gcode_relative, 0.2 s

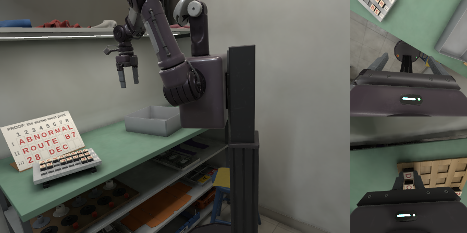R 244 -823 33, 0 0 -100, -90 44 0, 26. L 375 7 343, 0 0 -100, 0 -100 0, 110. Base. Camera -140 939 469, 31 -91 -27, -95 -30 -8

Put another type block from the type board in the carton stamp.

T1 G91 G1 X0.0 Y-0.6 Z3.6 A0.0 B0.0 C0.0 S19.0
